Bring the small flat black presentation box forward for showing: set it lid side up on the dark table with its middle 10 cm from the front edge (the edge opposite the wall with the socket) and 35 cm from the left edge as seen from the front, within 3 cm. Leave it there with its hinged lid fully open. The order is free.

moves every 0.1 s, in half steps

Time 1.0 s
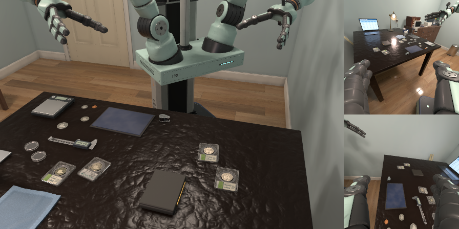C533 R424567480577542452455484412152t500408677i515590678m485590678e436502562 L581582516428538442434488574152t500592677i515409678m485409678e614502625

hold
R509506489500502500500t500504500i500497500m500497500
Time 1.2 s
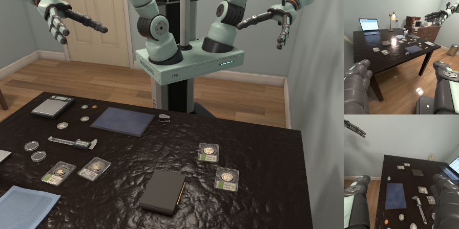C533 R424567480577542452454484412152t500408677i515590678m485590678e436502562 L581582516428538442434488574152t500592677i515409678m485409678e614502626

R522514472502506501500t500507500i500493500m500493500
R539524452504512501500t500510500i500490500m500490500
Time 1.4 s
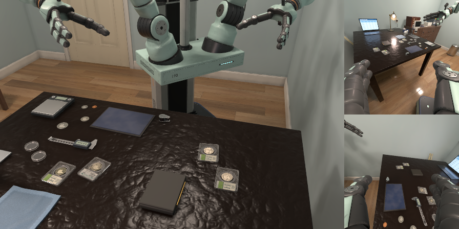C533 R427569476576543451452485414148t500414677i515585679m485585679e436502562 L581582516428538442434488574152t500592677i515409678m485409678e614502625

R551532439506516502500t500510500i500490500m500490500
R559536430506518502500t500509500i500490500m500490500
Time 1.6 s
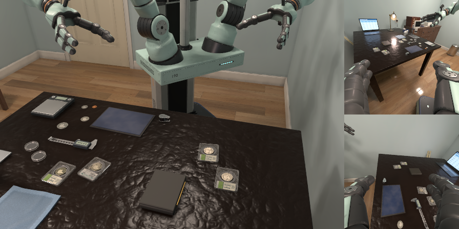C533 R433573468573544447447486416135t500421677i515578679m485578679e437502562 L581582516428538442434488574152t500592677i515409678m485409678e614502625

R560540425506520502500t500507499i500490499m500490499
R560540425506522502500t500506499i500497499m500497499
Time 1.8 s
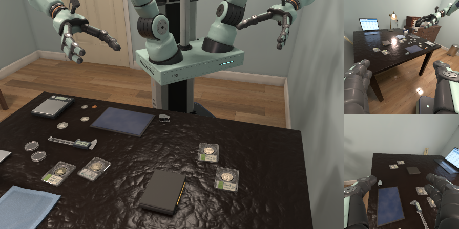C533 R440578460569546444442488420123t500425677i515571678m485571678e438502561 L581582516428538442434488574152t500592677i515409678m485409678e614502626

R559540427506522502500t500506500i500497500m500497500
R559540427507522504500t500498501i500497501m500497501
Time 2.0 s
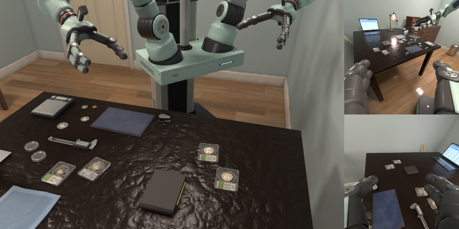C533 R446582452564548440436490424120t500428677i515571678m485571678e438502560 L581582516428538442434488574152t500592677i515409678m485409678e614502626

R559542424507524504500t500508502i500487501m500487501
R559540424505524504500t500499500i500498500m500498500
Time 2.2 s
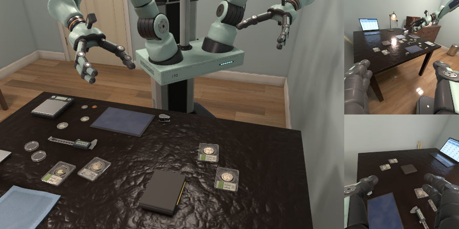C533 R452587444559550436430491429111t500430678i515564679m485564679e438502558 L581582516428538442434488574152t500592677i515409678m485409678e614502626

R559542427505524504500t500501499
R559542427507524504500t500499498
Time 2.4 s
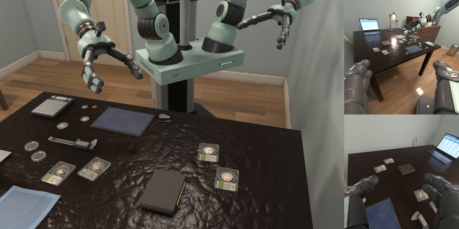C533 R458591436553552433425492435115t500429677i515567679m485567679e438504555 L581582516428538442434488574152t500592677i515409678m485409678e614502626

R558542425507526504500t500501499
R556542424507526504500
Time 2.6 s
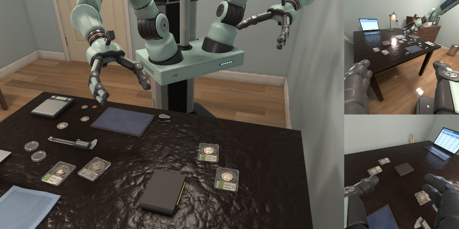C533 R464596428546555430419493442115t500430676i515568678m485568678e437506550 L581582516428538442434488574152t500592677i515409678m485409678e614502626

R556544424507528504500
R545536436507524504500
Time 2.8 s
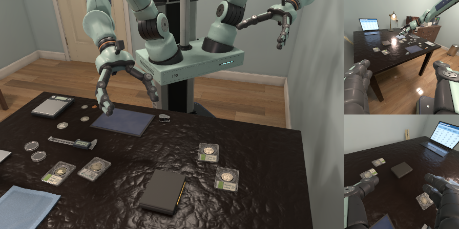C533 R470601420539557428414494449115t500430676i515568678m485568678e437508544 L581582516428538442434488574152t500592677i515409678m485409678e614502626

R531524458506516502500e498520463
R519514472503512503500e493518475
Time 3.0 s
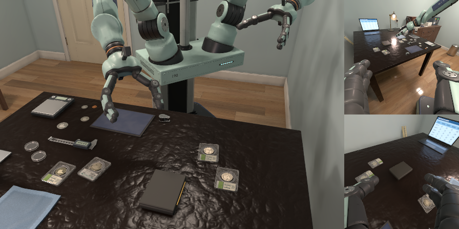C533 R472603416535559427412494453115t500430676i515568678m485568678e437511539 L581582516428538442434488574152t500592677i515409678m485409678e614502626

R515514474502512501500e494516476
R518514473502510501500e504512474
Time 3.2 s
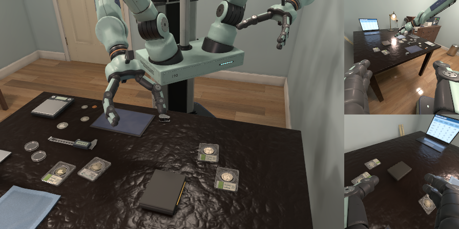C533 R474605413531560426410494457115t500430676i515568678m485568678e437512537 L581582516428538442434488574152t500592677i515409678m485409678e614502626

R520514475502510501500e518508473
R515512476504510501500e531502474
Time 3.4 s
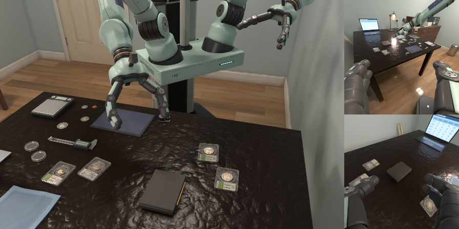C533 R475606411529560426409494460115t500430676i515568678m485568678e438513534 L581582516428538442434488574152t500592677i515409678m485409678e614502625

R515514476504510501500e542500473
R515512476502508501500
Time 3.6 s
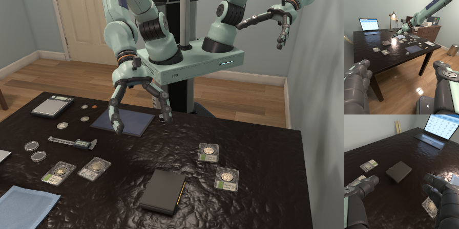C533 R477608408526562426407494463115t500430676i515568678m485568678e442513531 L581582516428538442434488574152t500592677i515409678m485409678e614502625

R510512480502510501500
R512510481503510500500
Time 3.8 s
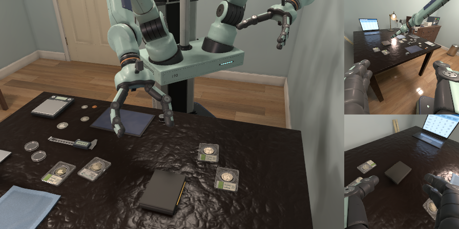C533 R479609406523562425406494466115t500430676i515568678m485568678e448513529 L581582516428538442434488574152t500592677i515409678m485409678e614502625

R513510479503510500500
R511512478503510503500
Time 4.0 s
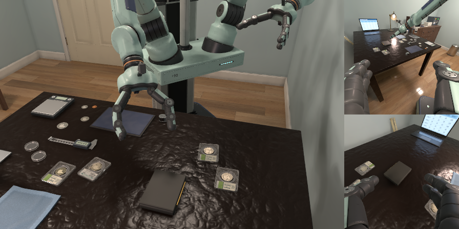C533 R480611404521563425405495469115t500430676i515568678m485568678e452513526 L581582516428538442434488574152t500592677i515409678m485409678e614502626

R514510478503508503500
R517516472504512501500
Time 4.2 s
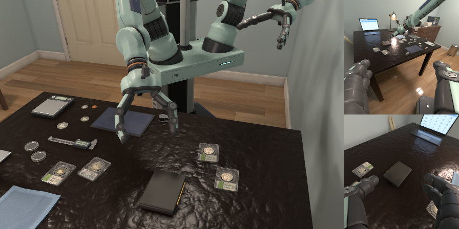C533 R481612401518564426404494472115t500430676i515568678m485568678e456514524 L581582516428538442434488574152t500592677i515409678m485409678e614502626

R519522466504518501500
R526524461506518502500
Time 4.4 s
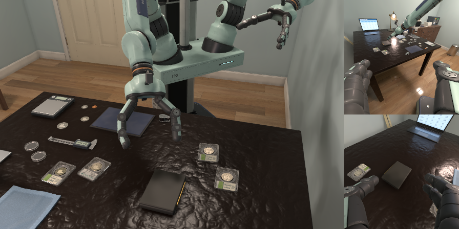C533 R484615397513566426403495478115t500430676i515568678m485568678e464515521 L581582516428538442434488574152t500592677i515409678m485409678e614502625

R526526459507520504500
R524534449507528504500
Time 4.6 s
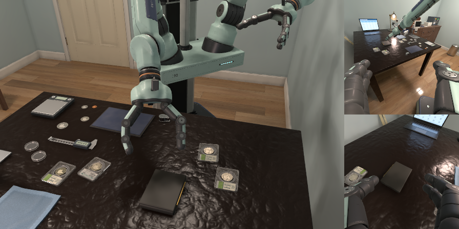C533 R486618393506569427401494486115t500430676i515568678m485568678e471518517 L581582516428538442434488574152t500592677i515409678m485409678e614502626

R529540443509534505500
R530540444509534505500e576562450
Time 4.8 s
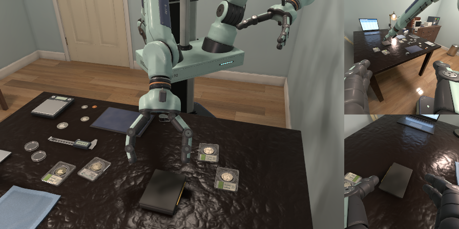C533 R489623386496571430400493498115t500430676i515568678m485568678e481524511 L581582516428538442434488574152t500592677i515409678m485409678e614502626

R521538452509534505500e546566450
R510534458509532505500e531566453
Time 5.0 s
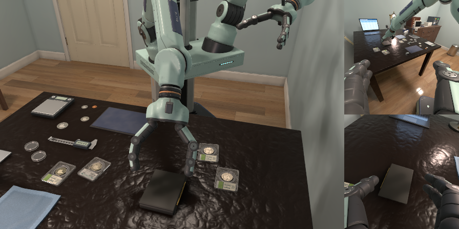C533 R490627382486574434401491510115t500430676i515568678m485568678e486531506 L581582516428538442434488574152t500592677i515409678m485409678e614502626

R509530465507526504500e523562459
R504528471504516501500e506552466
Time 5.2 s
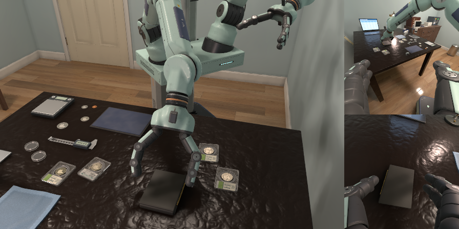C533 R491630378480575437402489518115t500430676i515568678m485568678e489538501 L581582516428538442434488574152t500592677i515409678m485409678e614502626

R499526477502508501500e496538475
R496514489500502500500
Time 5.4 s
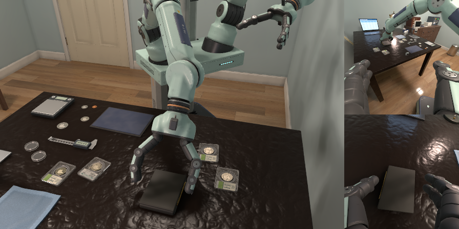C533 R491633376478576438403489521115t500430676i515568678m485568678e488542498 L581582516428538442434488574152t500592677i515409678m485409678e614502626

R500504497
hold
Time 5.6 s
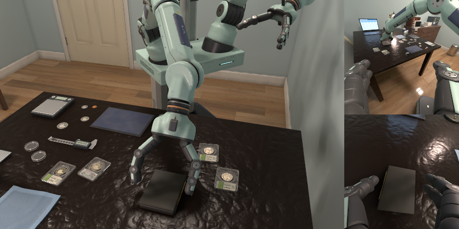C533 R491633376479576438403489520115t500430676i515568678m485568678e488543498 L581582516428538442434488574152t500592677i515409678m485409678e614502625

hold
R500502500t500504500i500498500m500498500
R502504501t500502501i500500499m500500499
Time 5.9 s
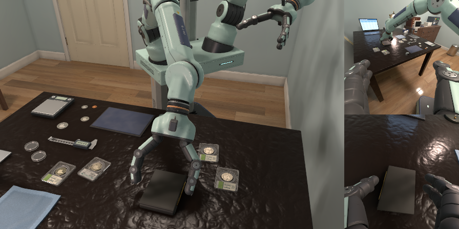C533 R491633376479575438403489520115t500431676i515568678m485568678e488543498 L581582516428538442434488574152t500592677i515409678m485409678e614502625

R503508503t500510501i500494501m500494501
R503512503t500501500i500499500m500499500
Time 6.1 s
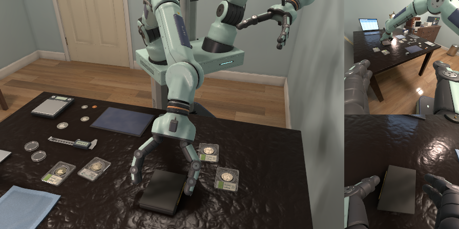C533 R491633376479575438403489520110t500434677i515567678m485566678e488543498 L581582516428538442434488574152t500592677i515409678m485409678e614502625

R502512501t500501500i500497500m500497500
R500510500t500510500i500490500m500490500
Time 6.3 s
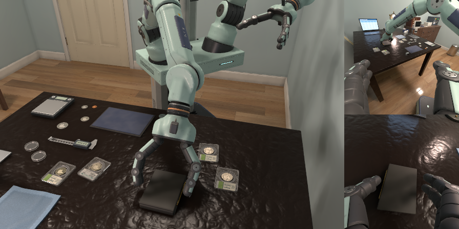C533 R491635376479575438403489520107t500435677i515565678m485565678e488543498 L581582516428538442434488574152t500592677i515409678m485409678e614502625

R500510500t500499500i500499500m500499500
R499512502t500503500i500497500m500497500
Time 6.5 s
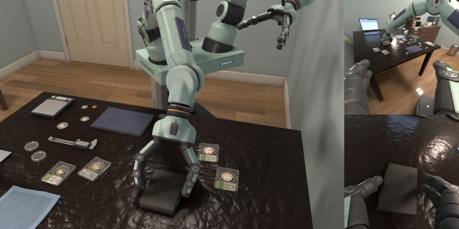C533 R491636376479575438403489520096t500441677i515559678m485559678e489544497 L581582516428538442434488574152t500592677i515409678m485409678e614502625

R500512500t500494500i500505500m500505500
R500512500
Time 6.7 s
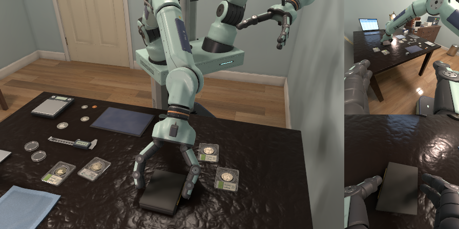C533 R491637376479575438403489520100t500438677i515561678m485561678e489544497 L581582516428538442434488574152t500592677i515409678m485409678e614502625

R500510500
R500500500t500498499
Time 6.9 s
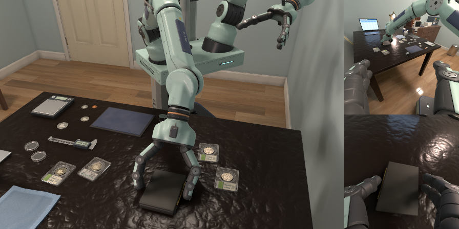C533 R491638376479575438403490520105t500436677i515564678m485564678e489545497 L581582516428538442434488574152t500592677i515409678m485409678e614502625

hold
Rt500498499
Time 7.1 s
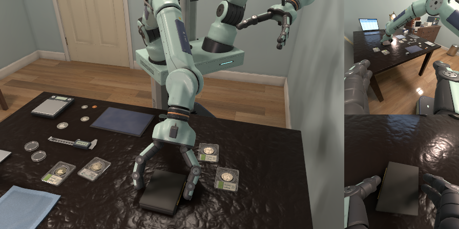C533 R491638376479575438403490520106t500435677i515564678m485564678e489545497 L581582516428538442434488574152t500592677i515409678m485409678e614502625

Rt500499500
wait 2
Rt500501500
Rt500505500i500497500m500497500
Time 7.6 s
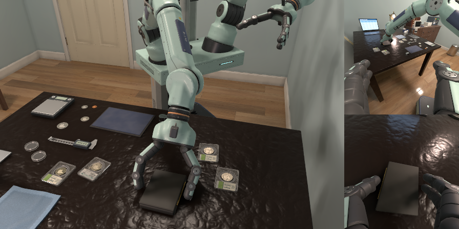C533 R491638376479575438403489520107t500434676i515564678m485564678e489545497 L581582516428538442434488574152t500592677i515409678m485409678e614502625

Rt500508500i500493500m500493500
Rt500511500i500490499m500490499
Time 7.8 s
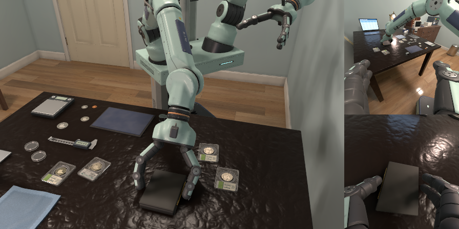C533 R491638376479575438403489520097t500440676i515560678m485560678e489545497 L581582516428538442434488574152t500592677i515409678m485409678e614502625

R500498500t500509500i500489500m500489500
Rt500506500i500496500m500496500
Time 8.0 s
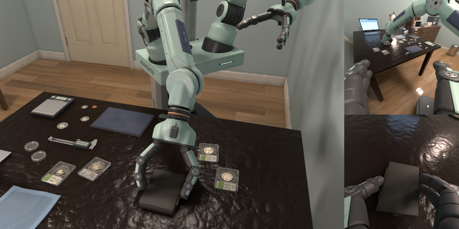C533 R491638376479575438403489520087t500444677i515553678m485555678e489545497 L581582516428538442434488574152t500592677i515409678m485409678e614502625

Rt500493500i500495500m500500501
Rt500498500m500496500
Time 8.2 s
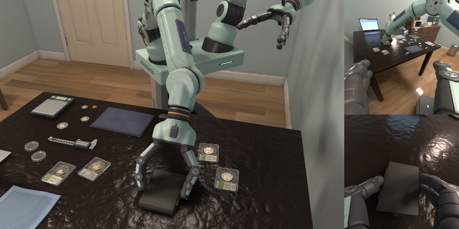C533 R491638376479575438403489520089t500442677i515552678m485556678e489545497 L581582516428538442434488574152t500592677i515409678m485409678e614502625

Rt500506500i500492499m500490499
Rt500518499i500487499m500484498
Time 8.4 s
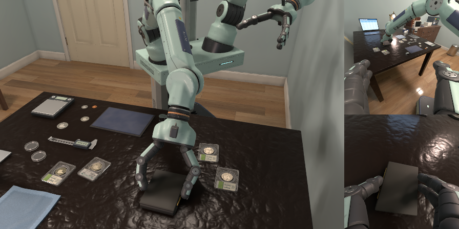C533 R491638376479575438403489520084t500443677i515547678m485552678e489545497 L581582516428538442434488574152t500592677i515409678m485409678e614502625

Rt500518499i500487499m500485499
R502490507t500518498i500489499m500481498
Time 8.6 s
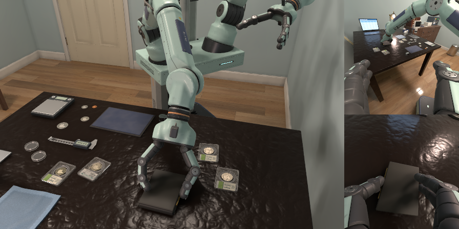C533 R491638376479576438403489520078t500446677i515539677m485554678e489545497 L581582516428538442434488574152t500592677i515409678m485409678e614502625

R505476515t500515499m500481499
R514462539500498500500t500510499i500499500m500483499
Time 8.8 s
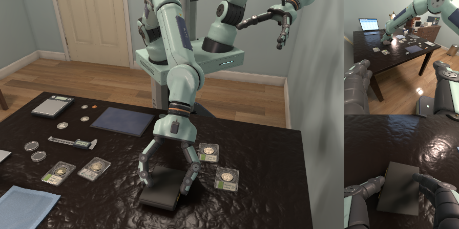C533 R492635379479575438403489520075t500447677i515535677m485554678e489542498 L581582516428538442434488574152t500592677i515409678m485409678e614502625

R523456565500496500500t500506500i500504501m500486500
R531460583500494500500t500504500i500506501m500488499
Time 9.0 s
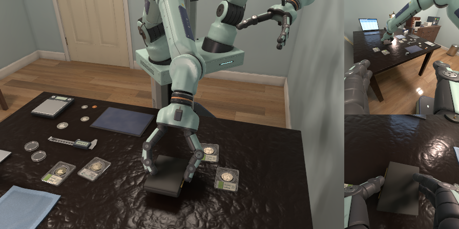C533 R495630387481575437402490518077t500446677i515537677m485554678e490535503 L581582516428538442434488574152t500592677i515409678m485409678e614502625

R533470590500490500500t500503500i500506501m500489500
R534482591502488501500t500503500i500505501
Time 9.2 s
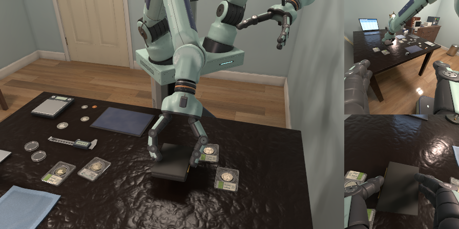C533 R499627396483575436401490514080t500445677i515541678m485553678e491527510 L581582516428538442434488574152t500592677i515409678m485409678e614502625

R533488593502488501500t500505500i500502500m500488499e525444565
R534494594502488501500t500509500i500498500m500487499e533450566
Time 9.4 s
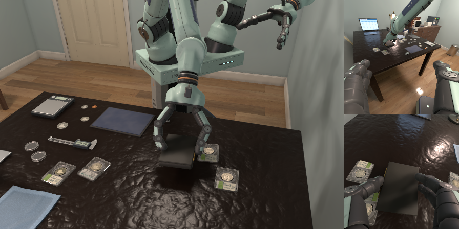C533 R502626406486575435401490509081t500444677i515542678m485553678e494520517 L581582516428538442434488574152t500592677i515409678m485409678e614502625

R534498594502488501500t500513499i500495499m500485499e535456566
R531502586502490501500t500514499i500495499m500484499
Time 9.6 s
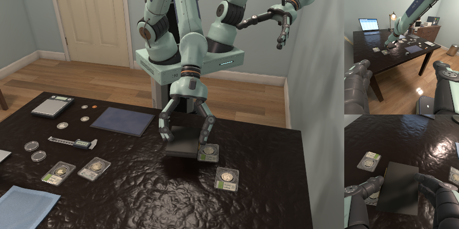C533 R506626416489575435401489504079t500445677i515539677m485553678e498515525 L581582516428538442434488574152t500592677i515409678m485409678e614502625

R526506576502490501500t500512499m500486499
R524508569502492501500t500509500i500501500m500487499e527480545
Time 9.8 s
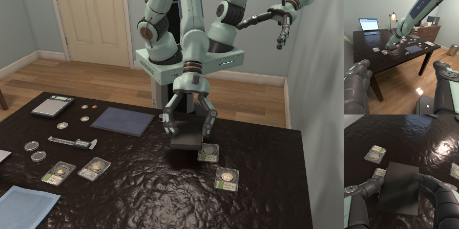C533 R509626424491575435401489501077t500445676i515538677m485553678e503513531 L581582516428538442434488574152t500592677i515409678m485409678e614502625

R522512562501492498500t500507500i500503501m500488499e506482532
R519514557501494498500t500505500i500504501m500490499e486482519
